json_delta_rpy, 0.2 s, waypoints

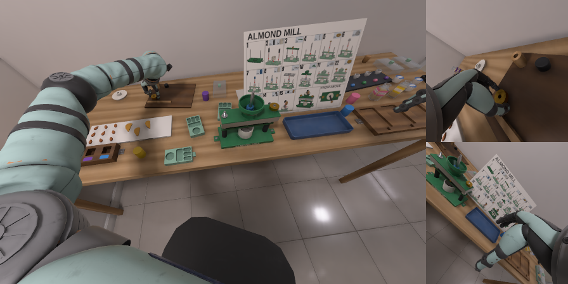R 443 -293 241, 0 0 -100, 92 39 0, 81, tips 13 -10 103, 20 88 104, 5 89 105. L 629 496 23, 0 0 -100, -8 -100 0, 21, tips 13 -16 104, 13 -62 105, 5 -37 62. Base. Head 17 46. Camera 172 24 469, 51 21 -84, 29 -96 -6

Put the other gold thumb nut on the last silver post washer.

{"right": {"thumb": {"thumb_x": 0.1, "thumb_y": 0.4, "thumb_z": 0.3}, "index": {"index_x": -0.1, "index_y": 0.1, "index_z": 0.0}, "middle": {"middle_x": 0.1, "middle_y": 0.0, "middle_z": -0.1}}, "left": {"position": {"x": 0.0, "y": -0.1, "z": 0.2}, "rotation": {"roll": -0.1, "pitch": 0.4, "yaw": 0.0}, "grip": 0.23, "thumb": {"thumb_x": 0.0, "thumb_y": -2.4, "thumb_z": 0.2}, "index": {"index_x": 0.0, "index_y": 3.3, "index_z": 0.3}, "middle": {"middle_x": 0.0, "middle_y": -0.6, "middle_z": 0.1}}, "base": {"forward": -0.2, "left": 0.2, "turn_left": 0.0}, "head": {"pan": -0.1, "tilt": -0.3}}
